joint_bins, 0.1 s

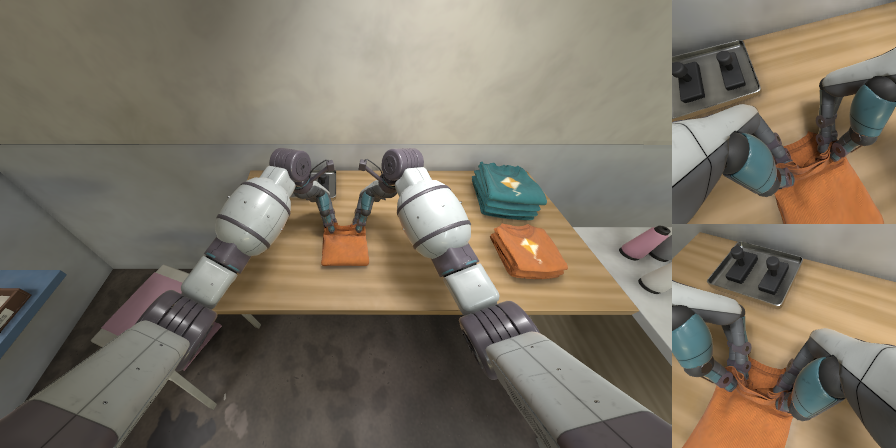R joints 58 14 -23 80 40 -96 33, 754 -73 39, -51 34 -79, 85 5 -52, 0, tips 19 47 154, 30 62 155, 6 64 155. L joints 61 14 -31 80 43 -93 39, 751 16 41, -51 -34 -79, -85 7 52, 0, tips 21 -46 154, 30 -64 155, 6 -62 155. Torso joints 489. Base. Head 0 48. Camera 189 0 672, 67 0 -74, 0 -100 0

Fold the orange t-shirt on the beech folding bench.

128 128 128 128 128 128 128 22 127 119 130 128 135 129 128 133 129 128 128 128 128 128 128 128 22 128 137 130 128 121 129 128 124 129 128 128 128 128 128 128
